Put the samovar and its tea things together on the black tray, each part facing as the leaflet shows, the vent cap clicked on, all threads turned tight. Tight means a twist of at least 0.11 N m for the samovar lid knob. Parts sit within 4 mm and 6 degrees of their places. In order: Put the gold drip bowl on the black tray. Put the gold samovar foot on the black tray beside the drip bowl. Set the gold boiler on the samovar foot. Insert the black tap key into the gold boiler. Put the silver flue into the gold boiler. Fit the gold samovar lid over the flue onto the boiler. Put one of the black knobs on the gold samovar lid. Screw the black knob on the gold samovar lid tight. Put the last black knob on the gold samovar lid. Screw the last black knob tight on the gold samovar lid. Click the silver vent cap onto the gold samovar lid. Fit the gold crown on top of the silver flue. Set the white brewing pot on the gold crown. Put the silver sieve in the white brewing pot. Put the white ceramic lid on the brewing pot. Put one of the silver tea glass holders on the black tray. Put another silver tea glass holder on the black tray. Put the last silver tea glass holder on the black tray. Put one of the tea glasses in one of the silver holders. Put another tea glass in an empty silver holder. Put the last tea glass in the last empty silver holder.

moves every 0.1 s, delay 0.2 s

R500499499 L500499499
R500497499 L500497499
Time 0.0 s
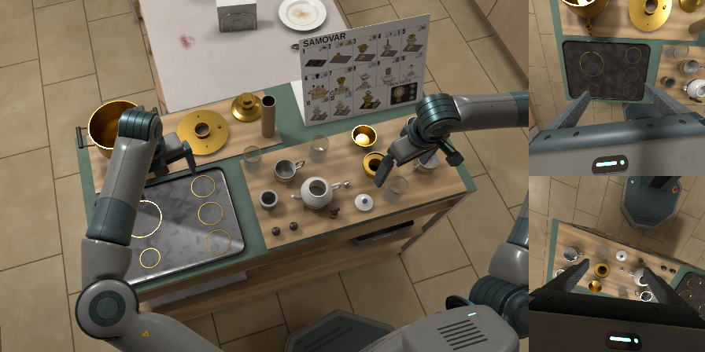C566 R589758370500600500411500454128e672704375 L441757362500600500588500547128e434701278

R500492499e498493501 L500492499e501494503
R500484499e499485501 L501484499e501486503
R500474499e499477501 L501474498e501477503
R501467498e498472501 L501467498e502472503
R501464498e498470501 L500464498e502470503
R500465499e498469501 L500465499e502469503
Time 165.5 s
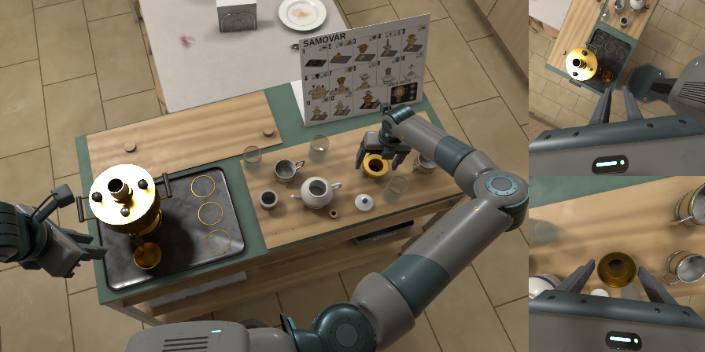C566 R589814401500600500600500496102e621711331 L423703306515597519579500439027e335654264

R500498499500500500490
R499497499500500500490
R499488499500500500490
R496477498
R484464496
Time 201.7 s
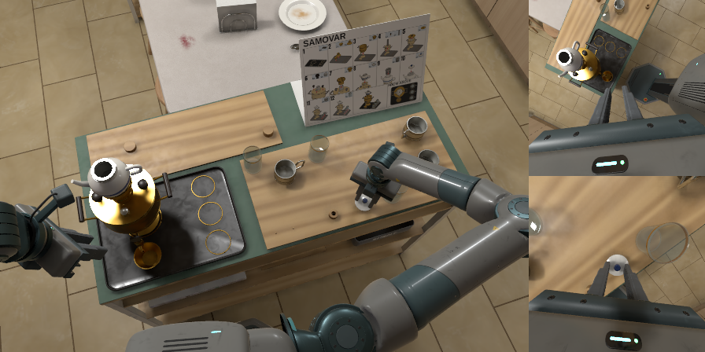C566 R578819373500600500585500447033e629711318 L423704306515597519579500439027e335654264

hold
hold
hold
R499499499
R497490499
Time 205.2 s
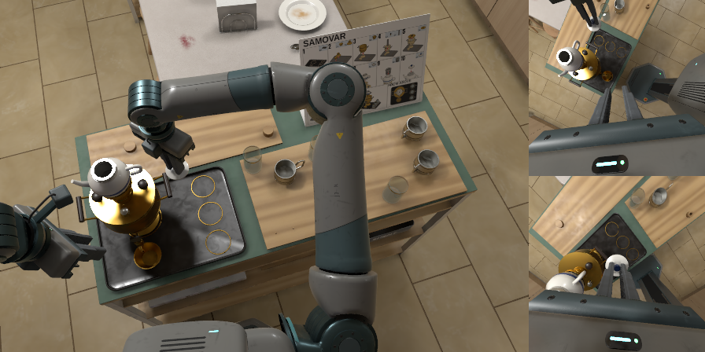C566 R444736364500600499585499447014e529665364 L422704306515597519579500439027e335654264

R434467494
R433472494
R435479494
R448495495
R465508496
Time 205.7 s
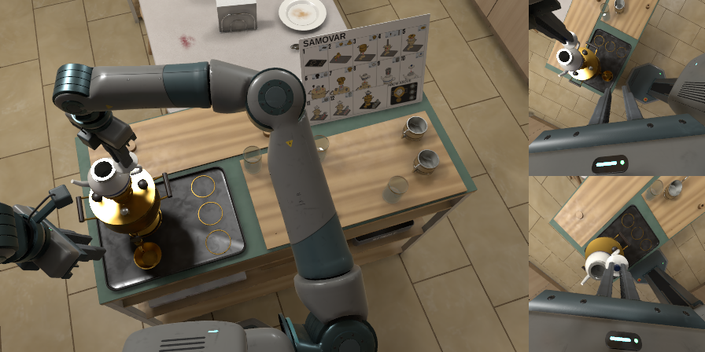C566 R417724362501600499585499447014e502661356 L422704306515597519579500439027e335654264

R482512498
hold
hold
hold
hold
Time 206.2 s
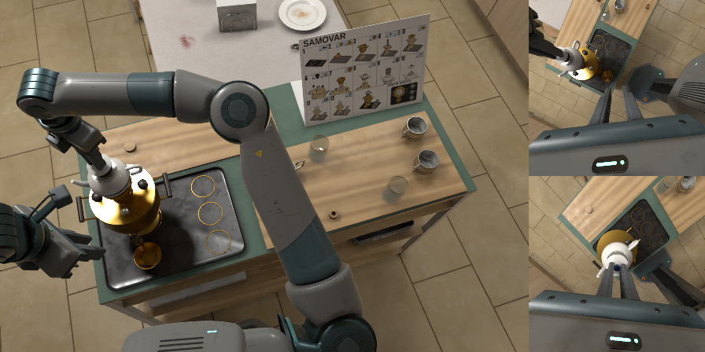C566 R407726361500600500585500447014e493664353 L422704306515597519579500439027e335653264

hold
hold
hold
R504499500
R505499500
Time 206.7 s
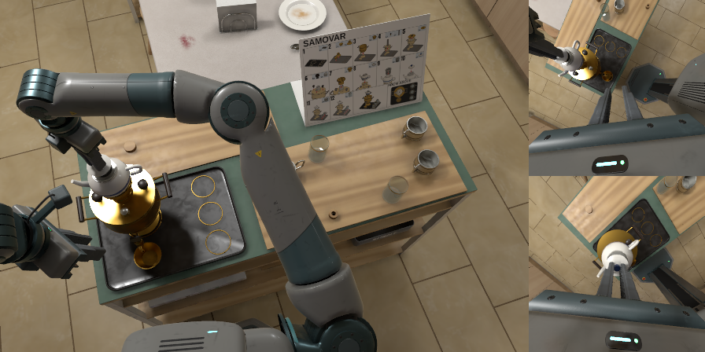C566 R407726361500600500585500447014e492664353 L422704306515597519579500439027e335654264

hold
hold
hold
R501500499
R501503499
R501507498
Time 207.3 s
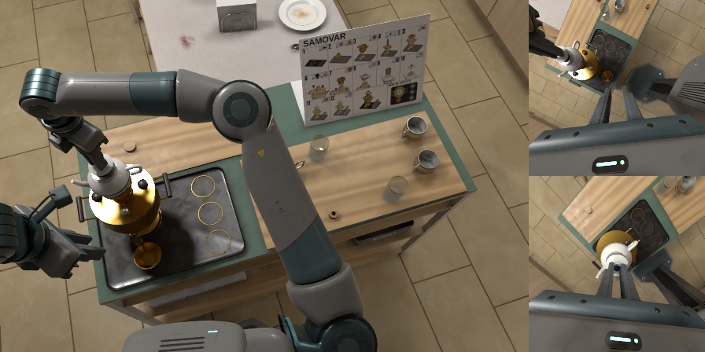C566 R408726361500600500585500447014e493664354 L422704306515597519579500439027e335654264

R501510498
R501511499
R501510499
R501509499
hold
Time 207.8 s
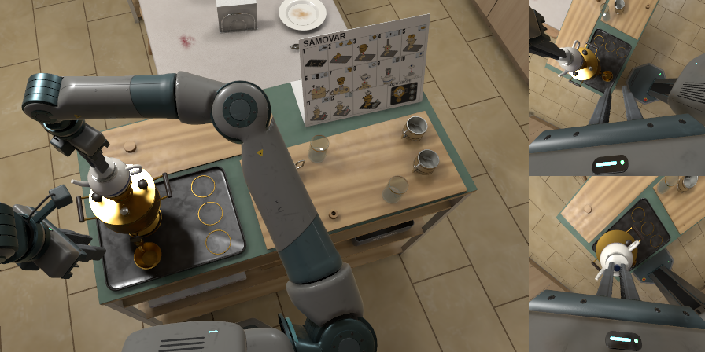C566 R408730361500600500585500447014e493665355 L422704306515597519579500439027e335654264

hold
hold
R501501499500500500513
hold
hold
hold
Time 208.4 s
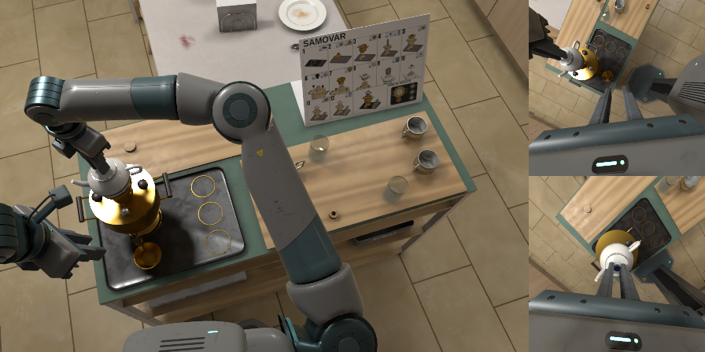C566 R408732361500600500585500447027e493666355 L422704306515597519579500439027e335654264

R502498499
R502489499
R504478500
R513470503
R526471506
R542487512
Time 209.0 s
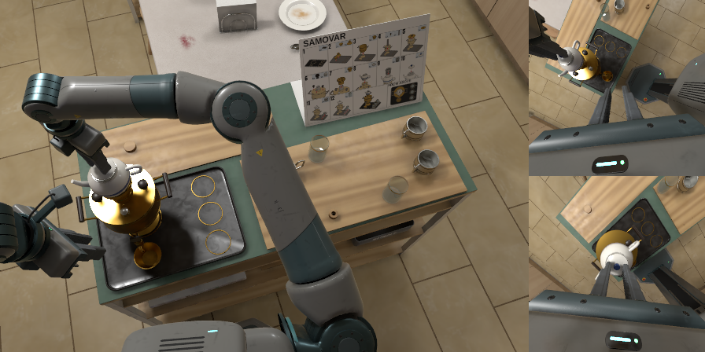C566 R408727361500600500585500447027e494664354 L422704306515597519579500439027e335654264

R554508517
R560525519
R562535519500500500540
R561539518500500500540
R560541517500500500540
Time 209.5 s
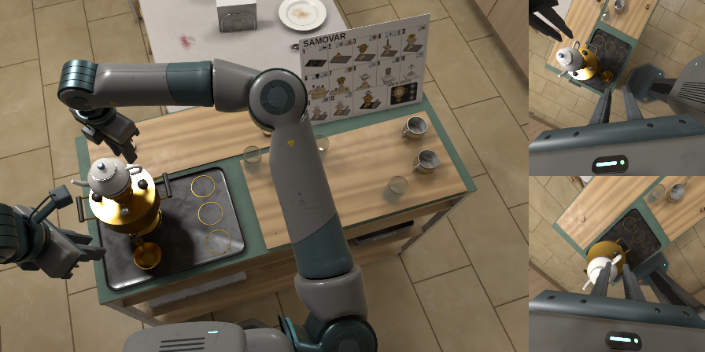C566 R428730368500600500585501447027e513664361 L423704306515597519579500439027e335654264

R559541517499500499527
R559542517
R559542518
R559543517500500500500
R559542518e552524504
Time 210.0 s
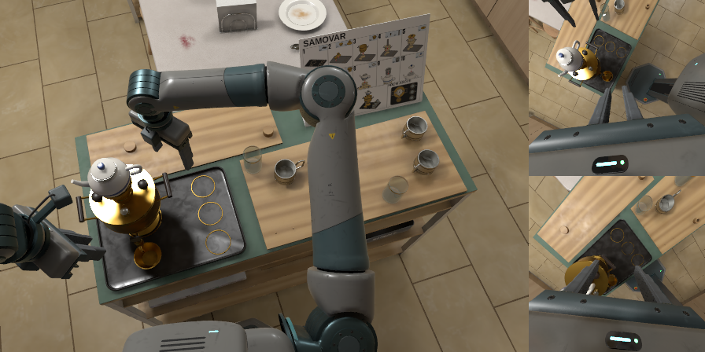C566 R451747375500600500585500447084e536673367 L422704306515597519579500439027e334654264

R559542517e552523501
R559541517
R558542517
R558542517
R558542518
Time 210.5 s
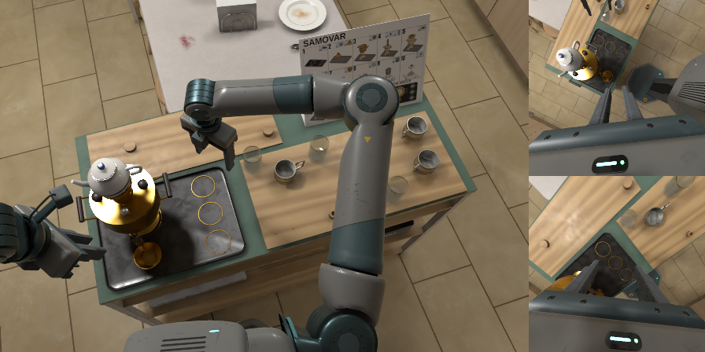C566 R474764383500600500585500447084e558683368 L422704306515597519579500439027e334654264

R558543517
R558543517
R557543517e540524488
R557544517
R555545517
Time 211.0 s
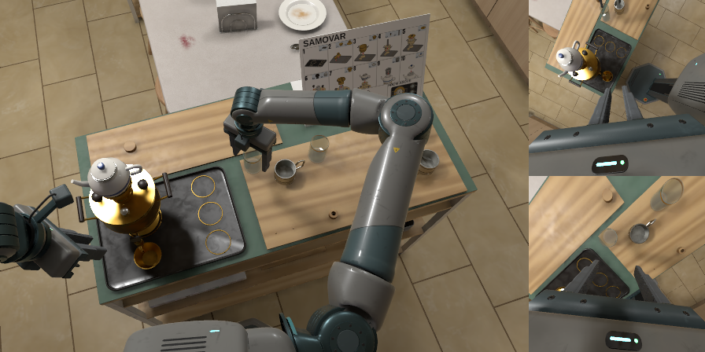C566 R497782390500600500585500447084e576694364 L423703306515597519579500439027e334654264

R552546516
R542542513
R530535508
R517523504
hold
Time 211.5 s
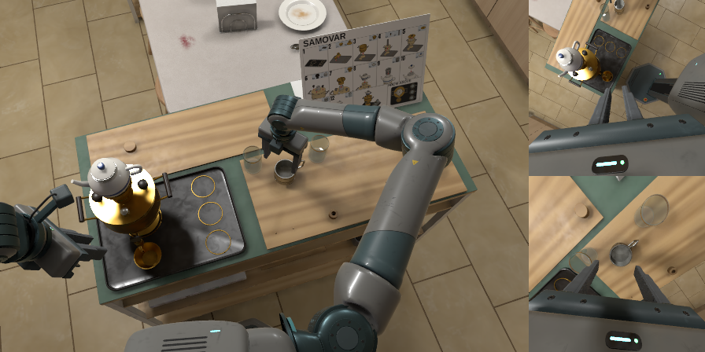C566 R515798396500600499585500447084e587702360 L423703306515597519579500439027e334654264

hold
hold
hold
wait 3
R498499499
hold
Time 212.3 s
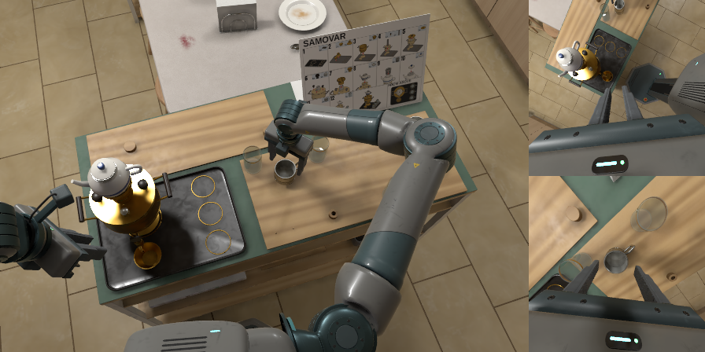C566 R518802397500600500585500447084e589705359 L423703306515597519579500439027e334654264

hold
hold
hold
R500507500
R500517500
R500528500e491513505
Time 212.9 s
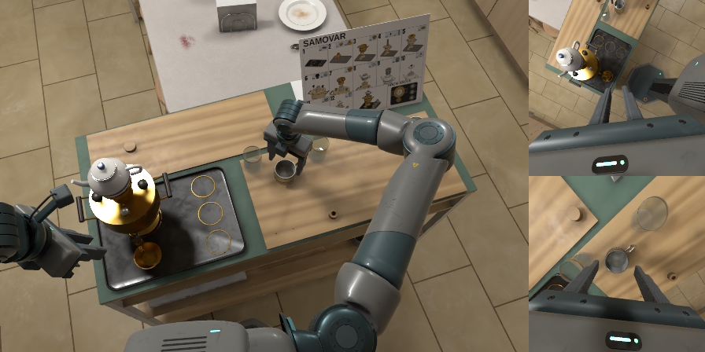C566 R518802397500600500585500447084e588705359 L423703306515597519579500439027e335654264

R499534500e489514506
R500534500e490516505
R500530499
R500519499
R500510499
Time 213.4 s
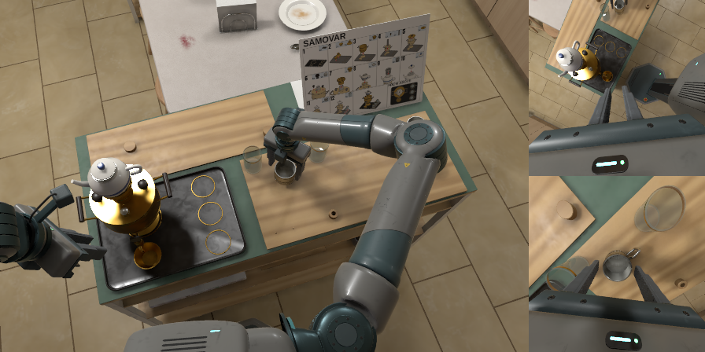C566 R518815398500600500585500447084e585711361 L423704306515597519579500439027e334654264

hold
R500500499500500500460
R500499499500500500460
R500499499500500500460
R500499499500500500490
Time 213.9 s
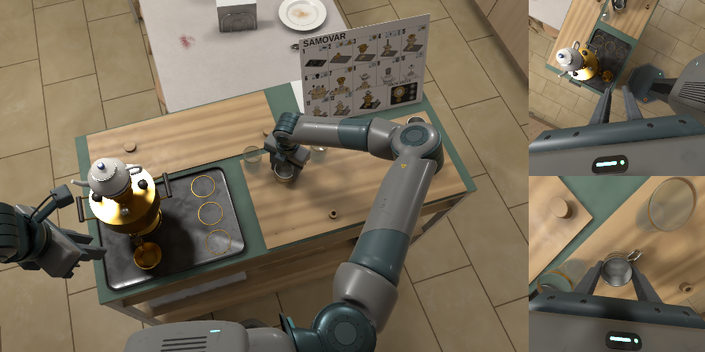C566 R518818398500600500585500447065e585713361 L423703306515597519579500439027e334653264

R500497499500500500490
R500489499500500500490
R499477498
R496459496500501500500
R490446492
R478446482500502500500e493472503
R465456473
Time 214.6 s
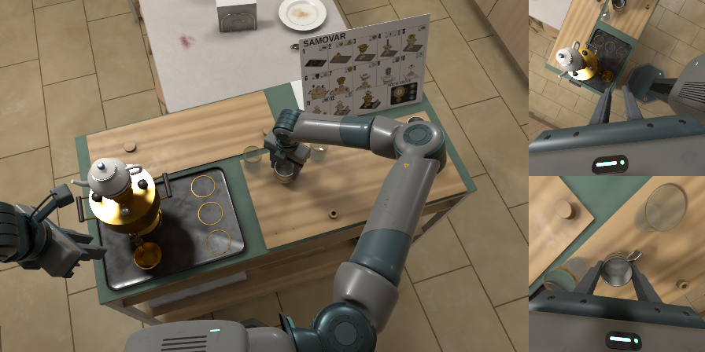C566 R517810397500600500584500446065e587708360 L423704306515597519579500439027e334653264

R454475465500502499500
R447492462
R441504465
R438511470499501500500
R434513480500502501500e441509520
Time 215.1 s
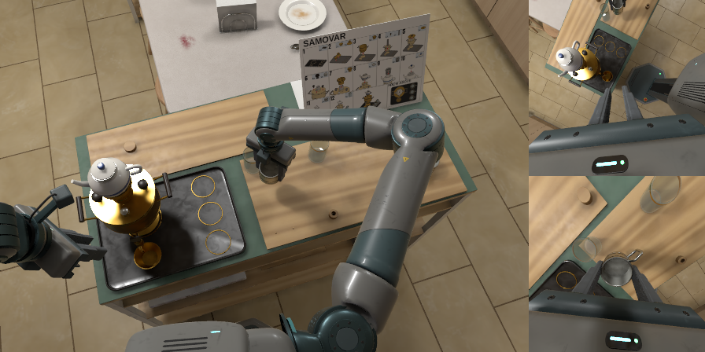C566 R502798386501600500583500444065e577702365 L423703306515597519579500439027e335654264

R432514490500502501500
R432514502500502501500
R432513511
R435516517
R439519519501501501500
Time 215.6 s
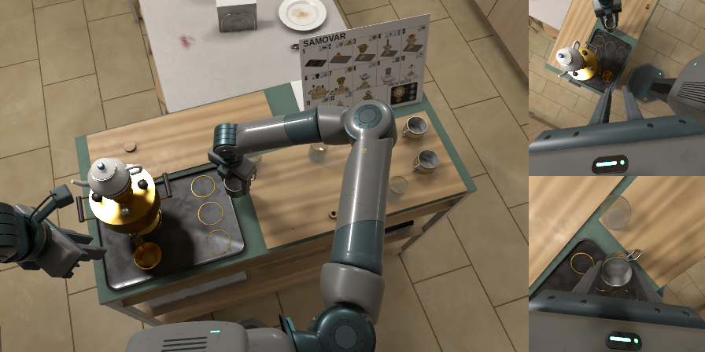C566 R475803381501600499582499442065e551707372 L423703306515597519579500439027e335654264

R451522517501502501500
R466522512
R483517506
R494509503
hold
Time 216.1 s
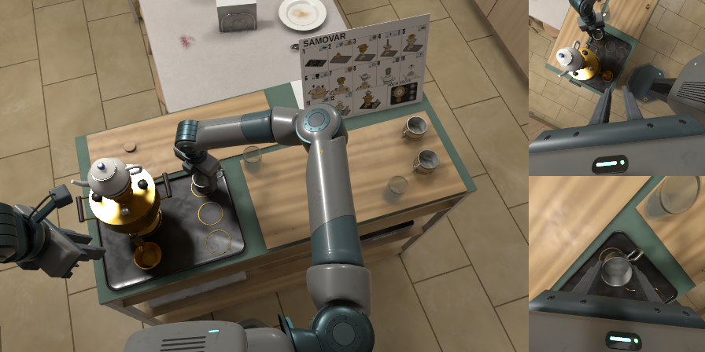C566 R454812388500600499581499441065e532715373 L422704306515597519579500439027e335654264

hold
hold
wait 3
R502499499
hold
hold
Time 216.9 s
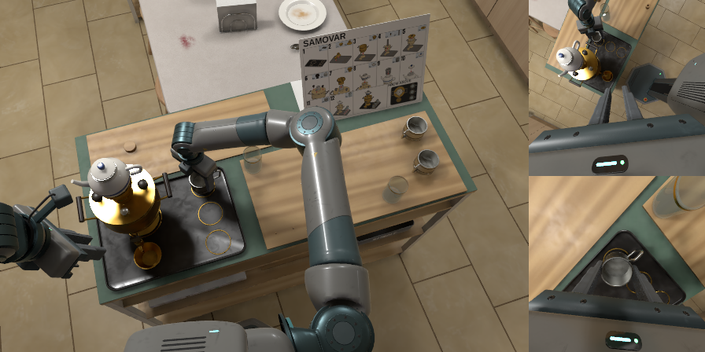C566 R453813388500600500581500441065e531716373 L422704306515597519579500439027e335655264

hold
R501502500
R502506500500499500500
R502510500
R501511500
R501511500
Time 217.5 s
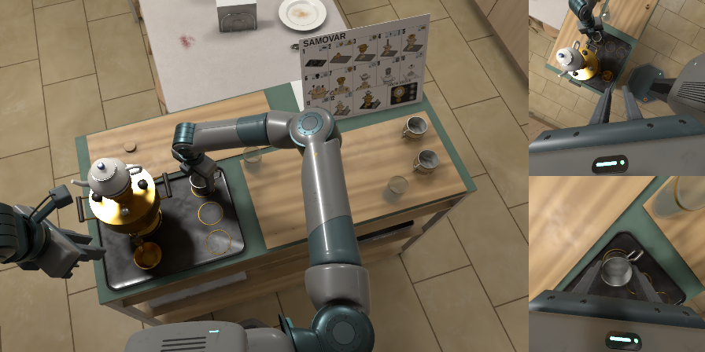C566 R453815388500600499581500441065e531717373 L422704306515597519579500439027e335655264

R501510499
hold
hold
hold
hold
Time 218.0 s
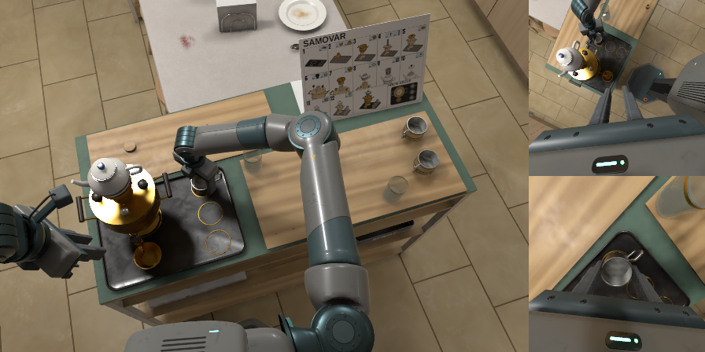C566 R454819388500600500581500441065e531719372 L422704306515597519579500439027e335655264

R501500499500500500512
hold
hold
hold
R500497499
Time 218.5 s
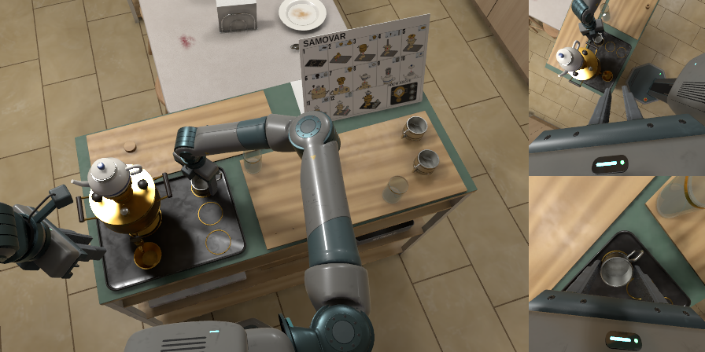C566 R454819388500600500581500441077e531719372 L422704306515597519579500439027e335655264

R500488499
R500477500
R501464500
R503455500
R511449500501503499500
R523450501501506499500
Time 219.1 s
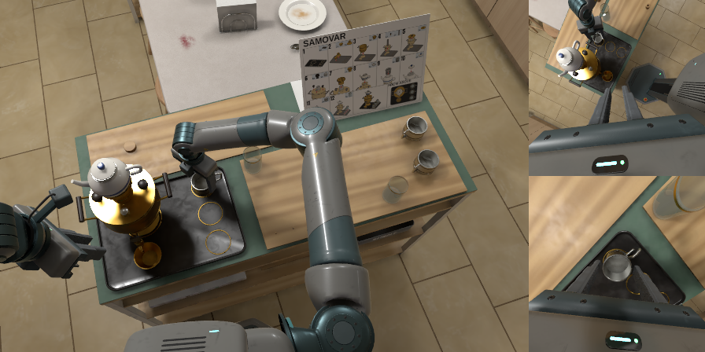C566 R453810389500600500581500441077e533714373 L422704306515597519579500439027e335655264

R541459503501508499500
R557470505501510499506e551477496
R569482506501510498500e559482493
R574489506501510498500
R575494506501509498500
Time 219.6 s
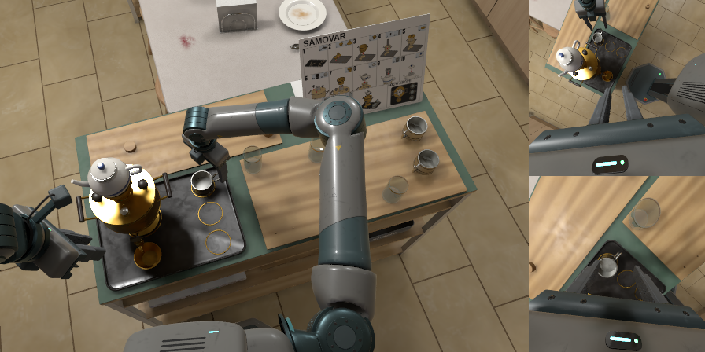C566 R466795390501600502575501434084e544705373 L422704306515597519579500439027e335655264

R575497506501509498500
R575499506501509498500
R575500506501509498500e558498479
R575501506501509498500
R575501506501509498500
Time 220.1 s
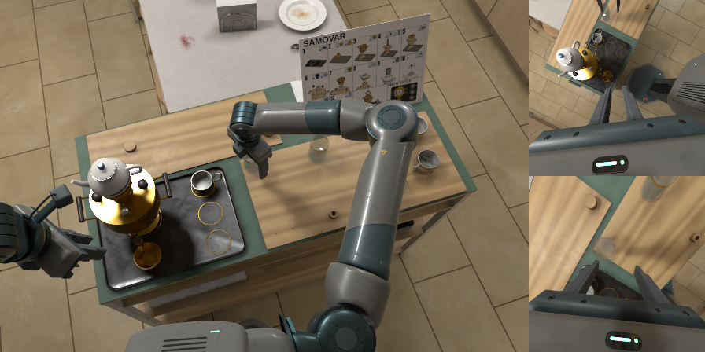C566 R499794393504600503565500424083e574701365 L423704306515597519579500439027e335655264

R575501506501509498500
R575500506501509498500
R575500506501509498500e546502470
R575501506501509498500e543501469
R575501506501509498500
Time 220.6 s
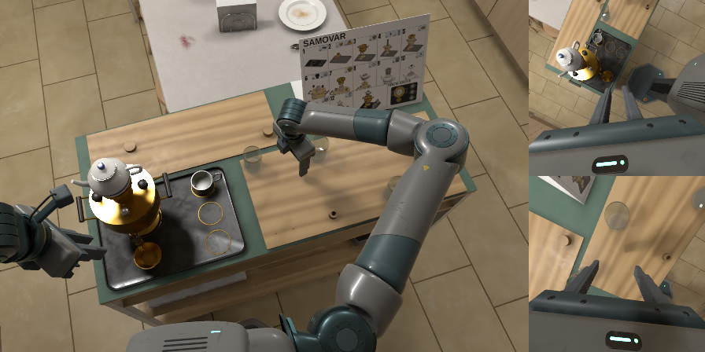C566 R526794396506600504556500417083e593702356 L423703306515597519579500439027e335655264

R575501506501509498500
R575500505501509497500
R575500505501509497500
R575500506501509497500
R574500506501509498500e526504470
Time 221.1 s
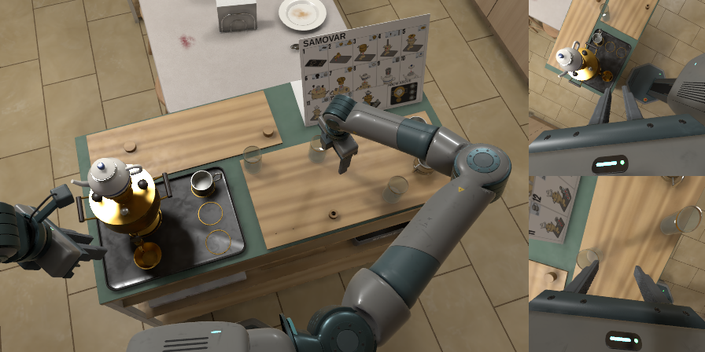C566 R560795399509599504544500410083e613704340 L423703306515597519579500439027e335655264

R574501505501509498500e523503472
R574500505501509498500
R574500506501509497500
R575501506501510497500
R575502505501510497500
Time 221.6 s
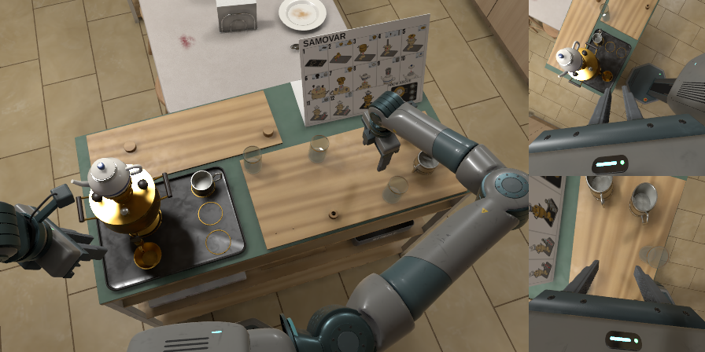C566 R590796402512599504533500406083e623706328 L423703306515597519579500439027e335655264

R574503505501510497500
R574504505501509497500
R571507505501509497500e501502497
R559511504501508498500
R543514503501507498500
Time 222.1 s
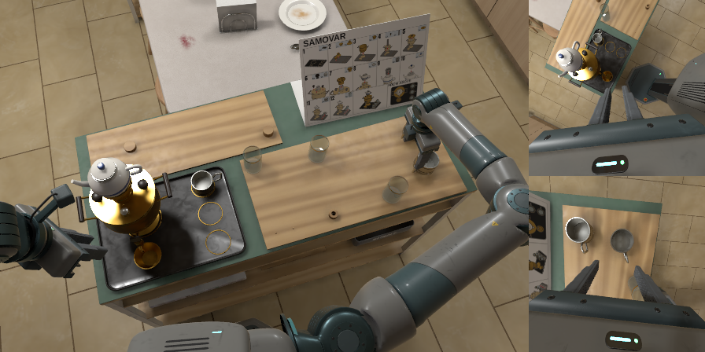C566 R620798404515599503520500402083e627708322 L423703306515597519579500439027e335655264

R524511501
R511506500
hold
hold
R500498499
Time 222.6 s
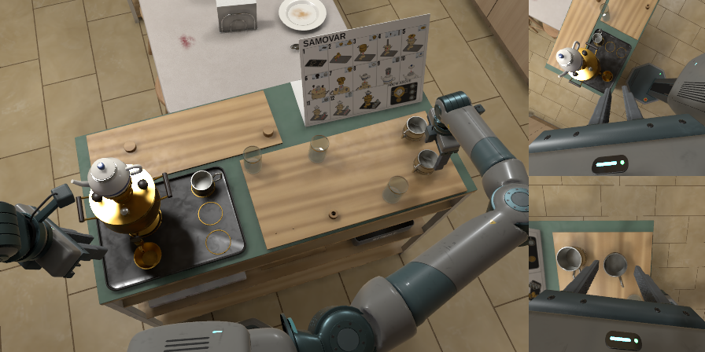C566 R631802406516599502514500401083e626709323 L423704306515597519579500439027e335655264

hold
R499503500
R499511501500501499500
R498522501
R499531500
R499534500
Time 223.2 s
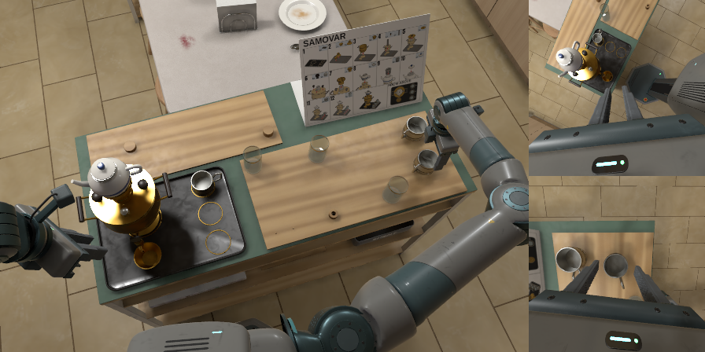C566 R631804406517599502513500401083e626709323 L423703306515597519579500439027e335655264

R499532499
R499524499
R499513498
hold
hold
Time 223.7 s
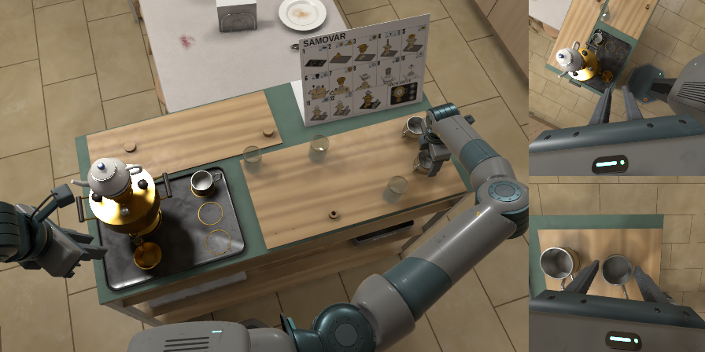C566 R631817406517598502513500401083e623713328 L423703306515597519579500439027e335655264

R500499499500500500460
R500499499500500500460
R499499499500500500460
R499499499501500500490
R499493499501499500490
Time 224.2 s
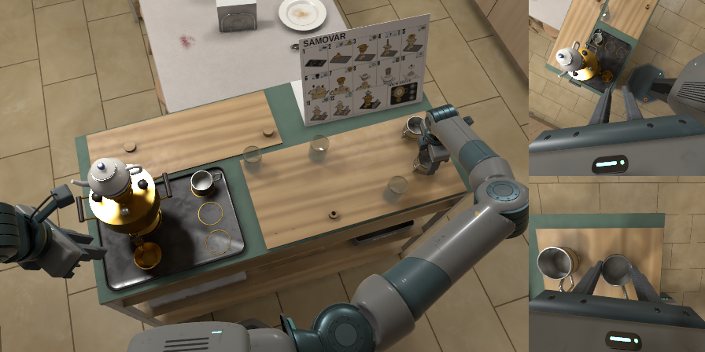C566 R631817406517598502513500401066e623713328 L423703306515597519579500439027e335655264

R499483499500496500490
R498469499500491500500
R495457499500485500500
R489452497500480500500
R483454496500477500500
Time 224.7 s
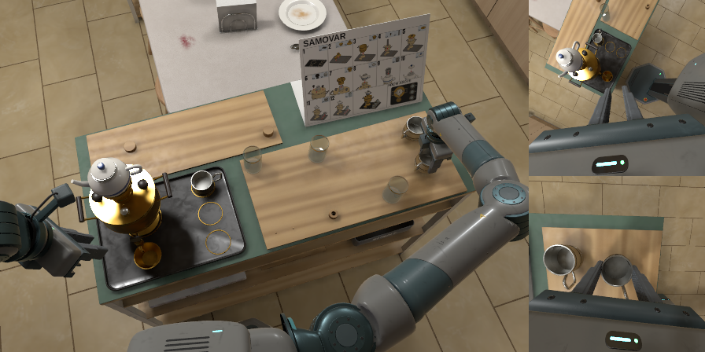C566 R631810406517598504521500402066e625711325 L423703306515597519579500439027e335655264

R476460494500475500500
R470467493500475500500
R464474492500475500500
R458479491500475500500
R454485489500475500500
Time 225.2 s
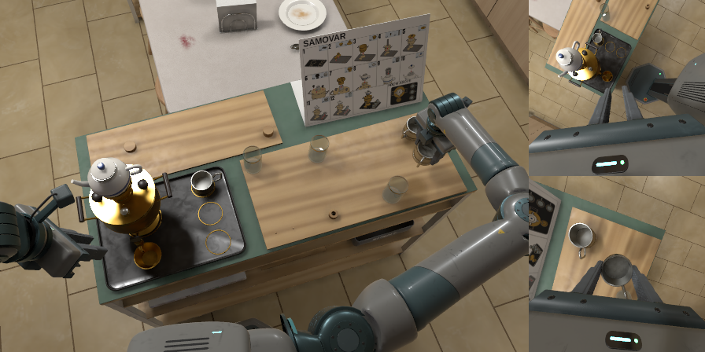C566 R621795405515598510552500415066e630709317 L423703306515597519579500439027e335655264

R450489488500475500500e501495499 Le501500501
R446494486499475500500
R443497486499474500500
R440500485499474501500
R438503485500474501500
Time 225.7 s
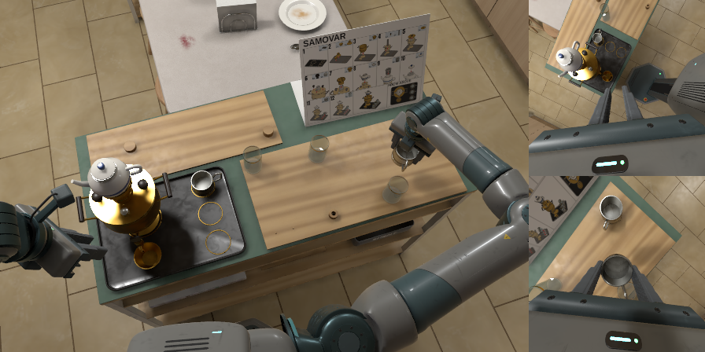C566 R601792400512598514578499438066e631708316 L423703306515597519579500439027e335655264

R436505484500475501500
R435506484500475501500
R435505484500475501500e486495522
R435506483500475501500
R435505483500474500500
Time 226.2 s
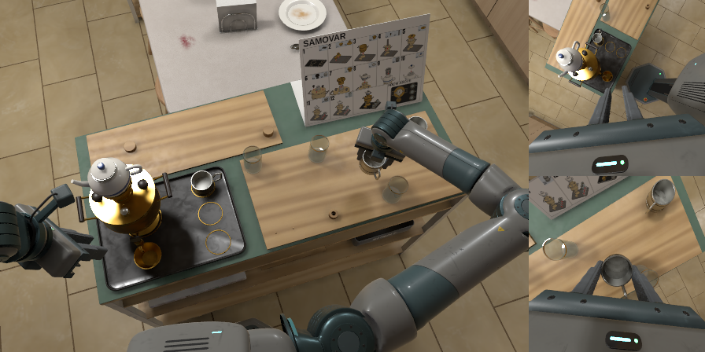C566 R579794395506598517594500466066e628707320 L423703306515597519579500439027e335655264

R435506483500475500500
R435506484500474500500
R435506484500475501500e474495533
R435506483499475501500e469495536
R435505483500475501500e467495536
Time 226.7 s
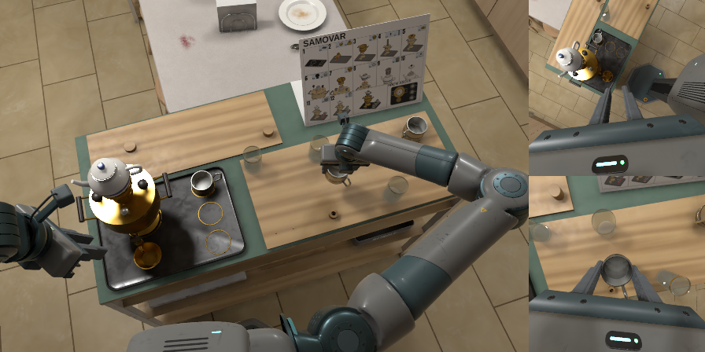C566 R550797389500598518600499505066e619706333 L423704306515597519579500439027e335654264

R435506483500475500500e465496537
R435506483500474500500e462497537
R435506483500474500500e458500537
R436506482500474500500e455500536
R436506482500475501500e453502534
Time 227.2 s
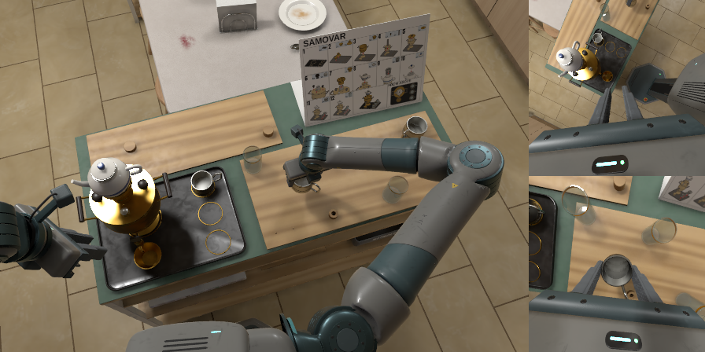C566 R524800382494598517592499539066e605704348 L423704306515597519579500439027e335654264

R436505483500475501500e450502533
R436506483499475501500e449503531
R436506483500474501500e446503530
R436507483500475501500e444504527 Le499502502
R437506483500475500500e444505525
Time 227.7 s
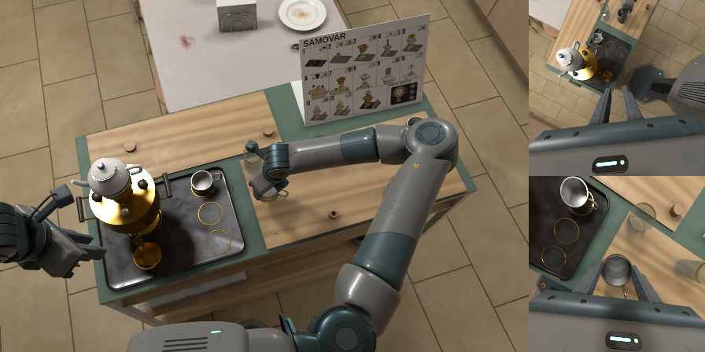C566 R501802377489598513575500566066e589704358 L423704306515597519579500439027e335655264

R438509482500475500500e443507522
R439508483500474500500e442506519 Le500502501
R441510483500474501500e443506516
R444511484500475501500
R452515486500477501500
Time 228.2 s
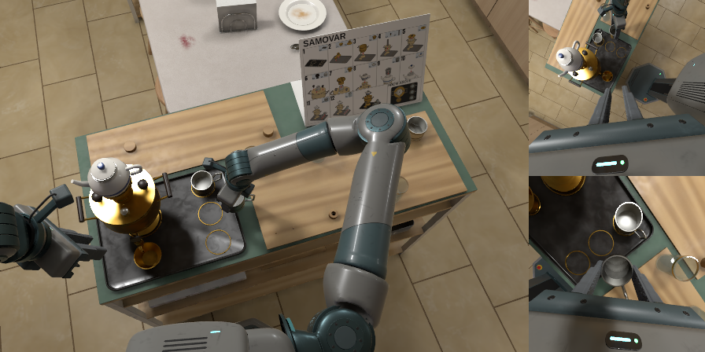C566 R473806369485599508544500590066e562706370 L422703306515597519579500439027e335655264

R465516489500481501500
R479514493500486501500
R490508496
hold
R500500499
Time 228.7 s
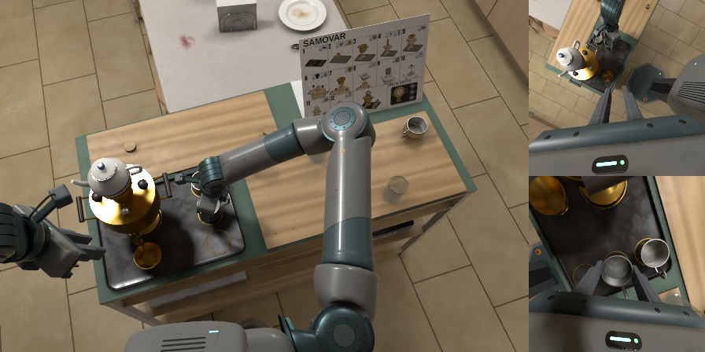C566 R460812366483598503521500598066e549710372 L422704306515597519579500439027e335655264

hold
hold
R501503500
R502507500
R502511500
R502512500
